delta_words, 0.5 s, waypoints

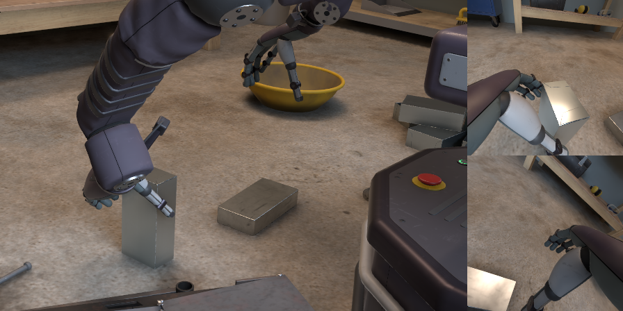R 109 386 1311, 0 100 0, -74 0 67, 114, tips 15 -24 137, 21 109 141, 4 109 141, -13 110 136, -28 111 118. L -122 515 1017, 40 75 53, 81 -1 -59, 105, tips 15 18 139, 21 -102 141, 4 -102 141, -13 -102 136, -28 -104 121. Camera 636, 3 38 92, 100 -7 0

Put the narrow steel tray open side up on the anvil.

R right 0 tipaway 0 L left 5 up 46 near 8 tipnear 18 tipleft 13 close 1t500500500i500500500m500500500r500500500l500500500
